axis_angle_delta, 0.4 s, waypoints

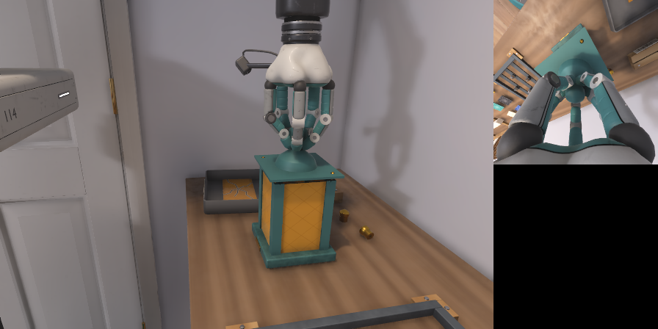R 549 15 205, 1 -2 -100, 100 -1 1, 11, tips 0 -12 146, 11 -3 146, 8 11 146, -9 12 147, -14 -5 147. Base. Camera 369 -463 342, 19 92 -34, 98 -19 1

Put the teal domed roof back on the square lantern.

position: -0.1 0.0 -0.7; gripper: 2.2; thumb: -0.1 2.5 -1.7; index: -3.3 1.0 -2.8; middle: -2.1 -2.7 -2.7; ring: 2.0 -3.3 -3.1; little: 3.4 1.2 -2.8
